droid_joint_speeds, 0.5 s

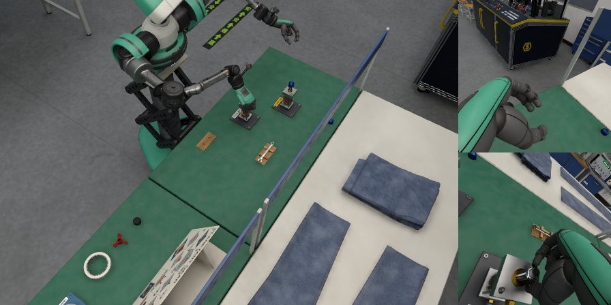R joints 93 15 -99 94 50 -83 95, 522 39 126, 0 0 -100, 98 -19 0, 0, tips 18 36 105, 19 55 107, 7 45 63, -10 43 56, -22 41 51. L joints 58 99 -55 121 41 -53 131, 525 454 270, 70 -26 -67, -34 -94 1, 30, tips 15 -24 124, 24 -69 125, 6 -70 125, -10 -40 66, -21 -40 59. Torso joints 271. Base. Camera 1119 -1020 1574, -30 46 -84, 82 57 2

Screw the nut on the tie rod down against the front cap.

[0.01, 0.02, 0.01, 0.02, 0.00, 0.02, -0.03, 1.00, -0.001, -0.016, 0.007, -0.004, 0.014, 0.009, 0.000, 0.000, 0.000, 0.000, 0.000, 0.000, 0.000, 0.000, 0.000, 0.00, 0.00, 0.00, 0.00, 0.00, 0.00, 0.00, 0.68, 0.000, 0.000, 0.000, 0.000, 0.000, 0.000, 0.000, 0.000, 0.000, 0.000, 0.000, 0.000, 0.000, 0.000, 0.000, 0.000, 0.000, 0.000, 0.000]
